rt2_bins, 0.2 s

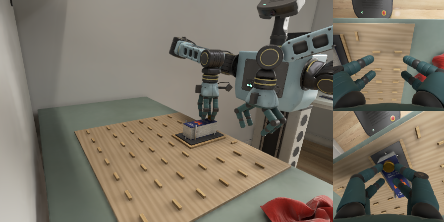R 378 -45 95, 0 0 -100, 43 90 0, 22, tips 19 -18 132, 19 20 132, -19 17 131, -19 -16 131. L 380 178 115, 0 0 -100, -1 100 0, 54, tips 19 35 118, 19 -35 118, -19 -35 118, -19 35 118. Base. Camera 928 516 357, -51 -80 -31, -85 53 3

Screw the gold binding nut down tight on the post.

0 128 128 127 128 128 125 242 128 129 127 128 119 126 128 123 126 128 134 126 128 128 128 128 128 128 132 128 128 128 128 128 128 128 128 128 128 128 128 128 128 128
